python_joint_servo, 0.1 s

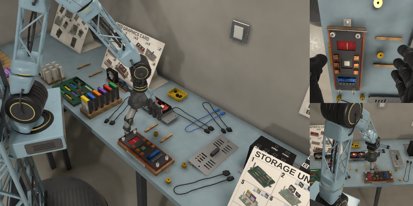R joints 13 13 5 133 -3 33 -33, 505 -67 115, 1 -1 -100, 89 46 0, 139, tips 0 -84 176, 30 81 179, 0 79 179, -30 81 178. Torso joints 434. Base. Camera 275 -1038 983, 23 76 -61, 96 -28 0
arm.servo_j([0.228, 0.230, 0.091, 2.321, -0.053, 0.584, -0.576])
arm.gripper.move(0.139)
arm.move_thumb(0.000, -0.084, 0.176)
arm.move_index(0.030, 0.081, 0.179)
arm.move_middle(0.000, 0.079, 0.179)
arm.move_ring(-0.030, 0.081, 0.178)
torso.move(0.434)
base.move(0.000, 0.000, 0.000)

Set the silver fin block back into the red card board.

arm.servo_j([0.148, 0.272, 0.108, 2.269, -0.067, 0.595, -0.470])
arm.gripper.move(0.122)
arm.move_thumb(0.000, -0.075, 0.176)
arm.move_index(0.030, 0.071, 0.179)
arm.move_middle(0.000, 0.069, 0.179)
arm.move_ring(-0.030, 0.071, 0.178)
